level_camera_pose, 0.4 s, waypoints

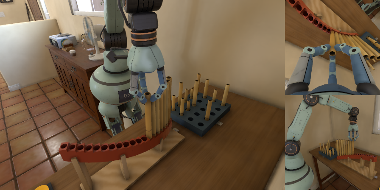R -2 244 385, 0 100 0, 69 0 72, 12, tips 0 -14 145, 11 7 145, -12 7 145. Base. Camera 520, -3 52 85, 100 7 0
R499561346500600500569500572012t500500500i500500500m500500500 B500500500

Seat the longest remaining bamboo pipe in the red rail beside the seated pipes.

R499563346499600501570500571000t499514493i481493489m520488486
